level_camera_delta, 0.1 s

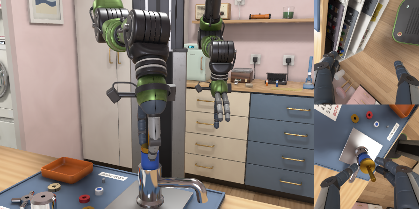R -15 226 601, -4 98 20, -17 -20 96, 39, tips 0 -28 146, 12 27 147, -12 28 146. L 213 291 1007, -2 90 -44, 3 44 90, 126, tips 0 75 145, 12 -74 147, -12 -74 147. Base. Camera 375, 0 22 97, 100 0 0

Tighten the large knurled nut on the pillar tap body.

R501500500500502500493t500506500i500494500m500496501 L500500500500500500500 B500500500
